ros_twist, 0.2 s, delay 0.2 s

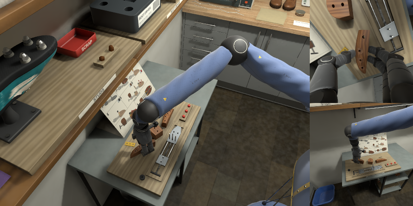R 885 106 107, 8 -7 -99, -81 57 -11, 31, tips 0 -27 176, 15 26 177, -15 27 178. Base. Camera 536 659 1150, 29 -60 -74, -91 -41 -3

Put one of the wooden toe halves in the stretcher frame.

twist: {linear: {x: -0.080, y: -0.113, z: 0.025}, angular: {x: 0.16, y: 0.07, z: -1.51}}
gripper: {position: 0.016}
thumb: {thumb_x: 0.000, thumb_y: 0.000, thumb_z: 0.000}
index: {index_x: 0.000, index_y: 0.000, index_z: 0.000}
middle: {middle_x: 0.000, middle_y: 0.000, middle_z: 0.000}
cmd_vel: {linear: {x: 0.000, y: 0.000}, angular: {z: 0.00}}
